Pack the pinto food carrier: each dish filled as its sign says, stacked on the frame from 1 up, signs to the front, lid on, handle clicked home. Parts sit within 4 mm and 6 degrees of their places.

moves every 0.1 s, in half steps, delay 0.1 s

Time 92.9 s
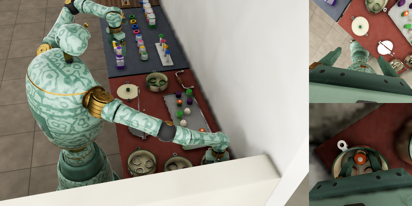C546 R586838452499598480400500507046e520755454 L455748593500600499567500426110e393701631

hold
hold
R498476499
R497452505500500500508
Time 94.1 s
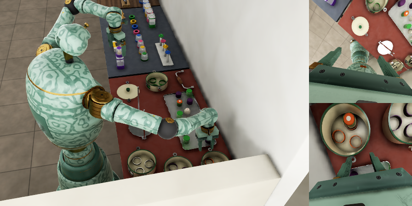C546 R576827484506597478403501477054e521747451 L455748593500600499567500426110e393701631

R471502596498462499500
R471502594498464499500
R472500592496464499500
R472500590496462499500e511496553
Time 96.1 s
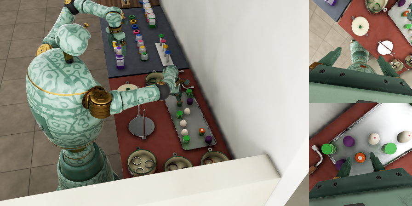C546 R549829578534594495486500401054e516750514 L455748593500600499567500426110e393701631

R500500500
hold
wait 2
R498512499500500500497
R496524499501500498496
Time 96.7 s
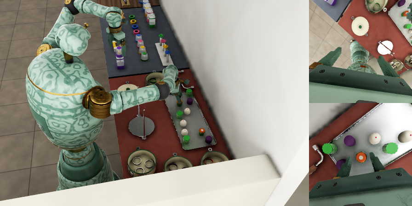C546 R549829579534594495486500401054e515751515 L455748593500600499567500426110e393701631

R496534501501500498497
R496536501
R498528499500500500497
R500518500
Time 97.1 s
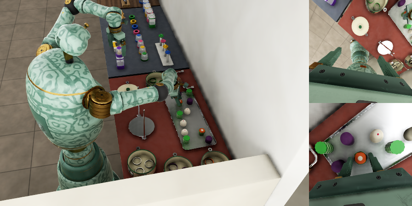C546 R548836579534594495486500401045e514755516 L455748593500600499567500426110e393701631

R500508500500500500497
hold
hold
R498498499500500500497
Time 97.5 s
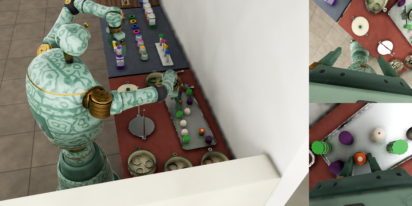C546 R548838579534594495486500401042e513756517 L455748593500600499567500426110e393701631

hold
R500498500502500501497
hold
R499500498500500500500
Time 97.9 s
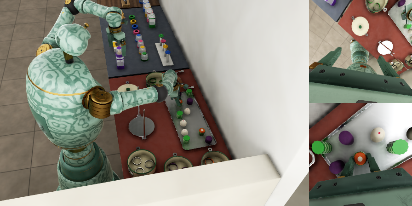C546 R548838579534594496486501401038e513756517 L455748593500600499567500426110e393701631

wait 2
R500498500
hold
R500494500
R498476499
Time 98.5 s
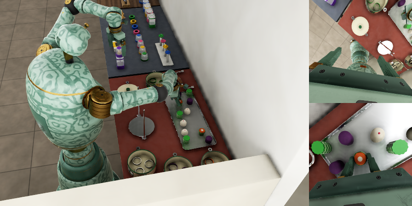C546 R548838579534594495486500401037e513756517 L455748593500600499567500426110e393701631

R502454494
R511440472
R523440444
R533454422500498500500
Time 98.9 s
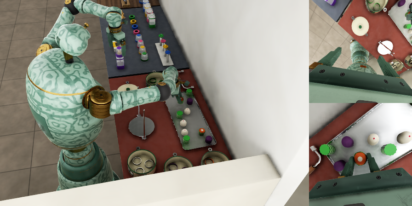C546 R550828575534594496486501401037e517751513 L455748594500600499567500426110e393701631

R541472407
R542484401499498502500e529488404
R543488400
R543488400498498499500
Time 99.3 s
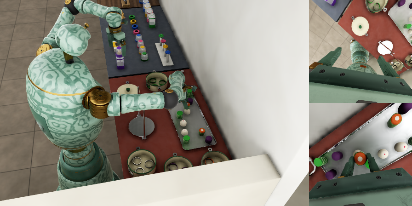C546 R558823556534594497488501401037e524745494 L455748593500600499567500426110e393701631

R542486401500498500500
R542488401500498500500
R542490401500496500500
R542494401
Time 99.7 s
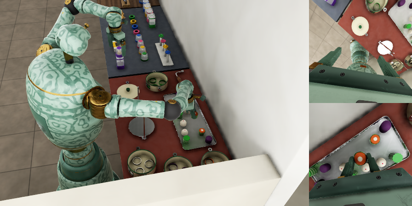C546 R568820534534594497490501401037e526742474 L455748593500600499567500426110e393701631

R544496402500498500500
R542498401498498501500
R542500401498498499500
R542502403500498500500
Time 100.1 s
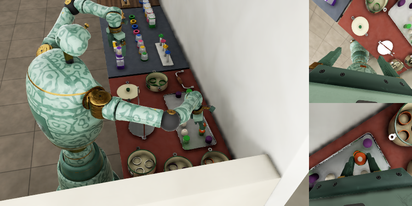C546 R577820513534594497492500400037e523741458 L455748593500600499567500426110e393701631

R542504403500498500500
R544506402500498500500
R542508401500498500500
R542508401500498500500
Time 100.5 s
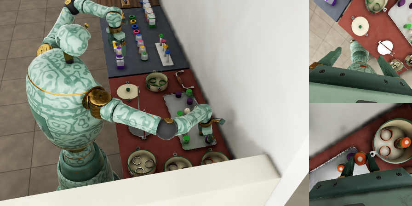C546 R587821492534594498494500400037e520742447 L455748593500600499567500426110e393701631

R542506403500498500500
R540506409
R535506420501498498500
R524504440
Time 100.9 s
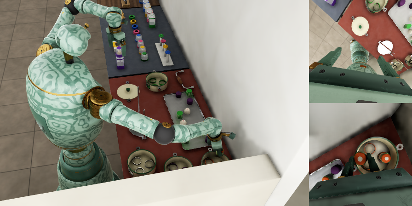C546 R596823472534594499495500400037e517743442 L455748593500600499567500426110e393701631

R514500462
R506498483498500499500
hold
hold
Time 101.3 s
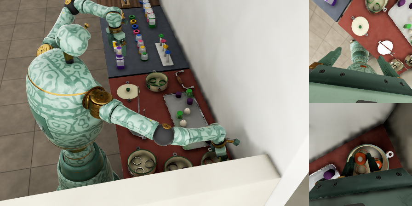C546 R598823465534594498496500400037e516744441 L455748593500600499567500426110e393701631

R499500502
hold
hold
hold
R501514498
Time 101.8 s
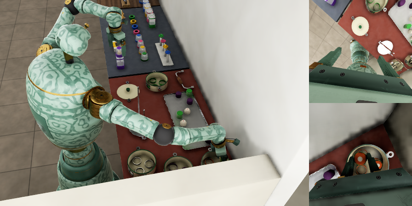C546 R598823465534594498496500400037e517744441 L455748593500600499567500426110e393701631

R501532496
R501544496
R501544498
R499536498
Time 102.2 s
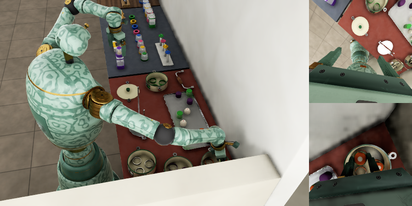C546 R599829465534594498496500400037e518747443 L455748593500600499567500426110e393701631

R498528499
R500520500
R500516500
R499508502
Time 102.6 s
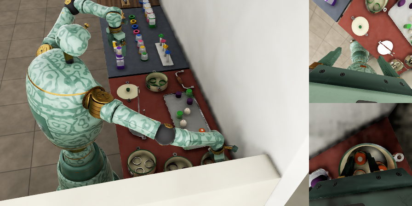C546 R599836464534594498496500400037e518750446 L455748593500600499567500426110e393701631

R498502499500500500509
hold
hold
hold
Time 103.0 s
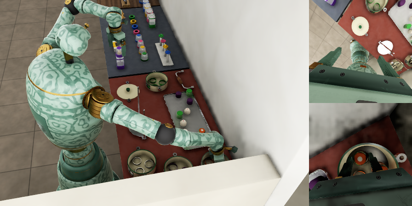C546 R599837464534594498496500400046e519751447 L455748593500600499567500426110e393701631

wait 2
R500480500
R497458503502500501507
R491444520501502502500
R483442541501506504500
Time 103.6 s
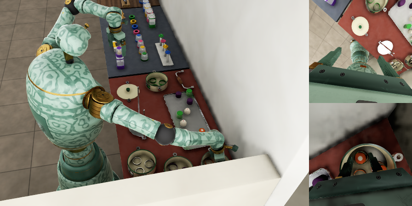C546 R599833465534594499496500400054e518749445 L455748593500600499567500426110e393701631

R475462566501514511500e510476517
R466488582502520515500
R463502594502522517500
R463508594503524519500
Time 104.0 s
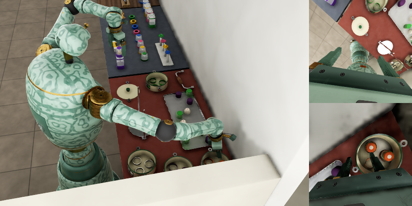C546 R594825478527596497486501401053e520744447 L455748593500600499567500426110e393701631

R463510594505524520500
R462510591505524520500
R462508591506524518500
R464508592508522517500
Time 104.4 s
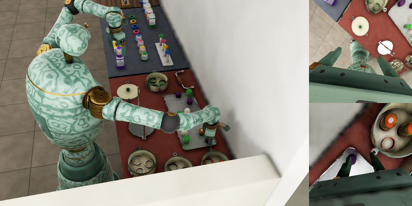C546 R586828498513599496468500405053e524746460 L455748593500600499567500426110e393701631

R468508583507518514500
R474506568505514512500
R481504549504510507500
R488502530
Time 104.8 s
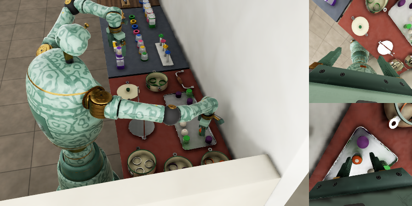C546 R579830515502600499455500411053e525748473 L455748593500600499567500426110e393701631

R495500513
R497500503500500500500
hold
hold
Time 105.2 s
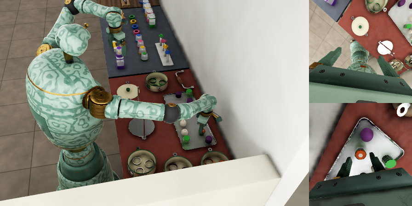C546 R577830519500600500453500412053e525749475 L455748593500600499567500426110e393701631

hold
R500518500500500500497
R498538499
R498540499500500500497
R500530500
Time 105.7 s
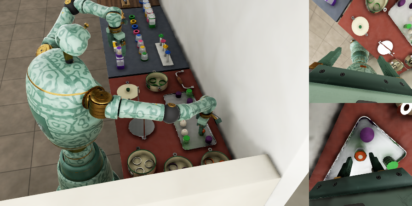C546 R577834519500600500453500412050e525751477 L455748593500600499567500426110e393701631

R500516500500500500497
hold
hold
R498498501500500500497
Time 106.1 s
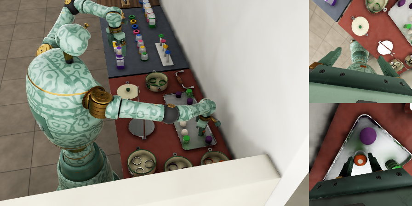C546 R577839519500600500453500412044e524754479 L455748593500600499567500426110e393701631

hold
R500498500500500500497
hold
R500498500502500501497
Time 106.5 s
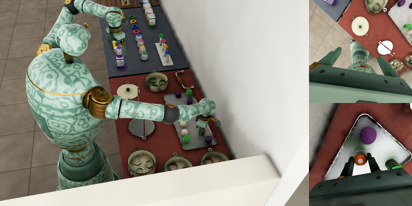C546 R577839519500600500453500412039e524754479 L455748593500600499567500426110e393701631

R498498499
hold
hold
hold
